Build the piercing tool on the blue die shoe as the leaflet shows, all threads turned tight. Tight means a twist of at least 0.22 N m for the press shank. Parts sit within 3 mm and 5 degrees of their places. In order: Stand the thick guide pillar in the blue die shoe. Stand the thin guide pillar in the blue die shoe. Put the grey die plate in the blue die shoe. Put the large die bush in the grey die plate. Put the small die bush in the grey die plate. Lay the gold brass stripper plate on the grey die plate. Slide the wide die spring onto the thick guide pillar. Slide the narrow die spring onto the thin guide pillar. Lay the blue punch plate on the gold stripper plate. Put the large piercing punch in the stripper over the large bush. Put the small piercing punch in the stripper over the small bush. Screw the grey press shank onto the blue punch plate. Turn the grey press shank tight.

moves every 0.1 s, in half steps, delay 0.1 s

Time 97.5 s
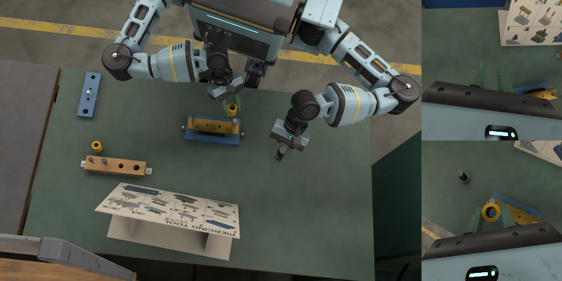C569 R534833401529582451415500448034e441800427 L566821354475582448410500544025e656785397

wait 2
R510504481
R521508465
R520510467
R513510478
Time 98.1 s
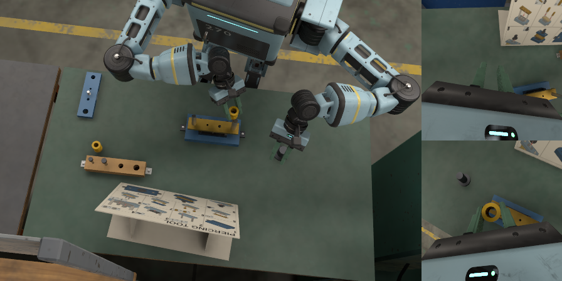C569 R537835396529582452415500448034e445801426 L567821354475582448410500543025e656785397

R505510490
R501508497
R500508500
R500508500
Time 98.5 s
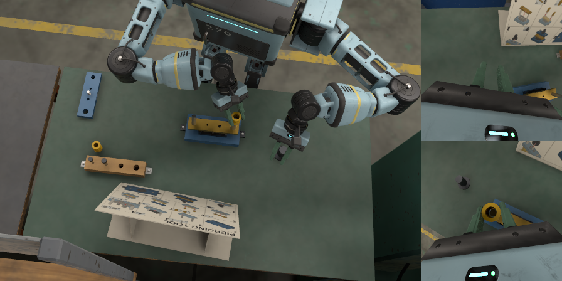C569 R538836394530582451415500448034e445802426 L566821354475582448410500544025e656785397

R500506500
hold
hold
hold
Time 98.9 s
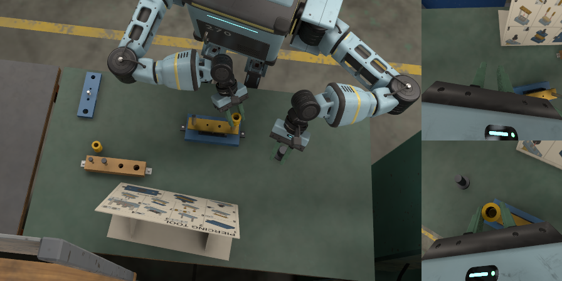C569 R538838394529582451415500448034e445802426 L566821354475582448410500544025e656785397

R498518501
R500538500
R500546500
R500544500
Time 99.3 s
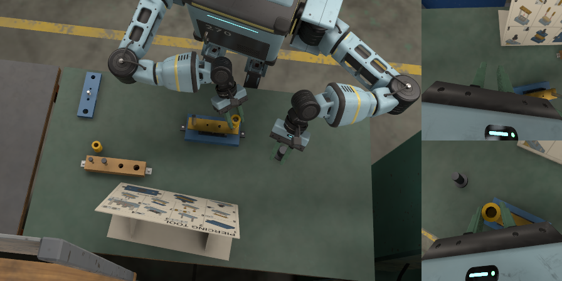C569 R538844394530582451415500448034e445807427 L566821354475582448410500544025e656785397

R498544501
R498540501e498516507
R500528500
R500514500
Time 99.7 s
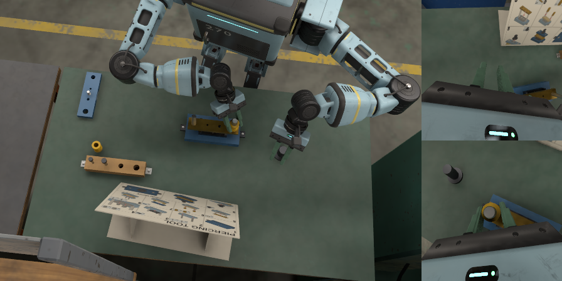C569 R538852394530582451415500448034e445810429 L566821354475582448410500544025e656785397

R500506500
hold
hold
R500500500500500500516
hold
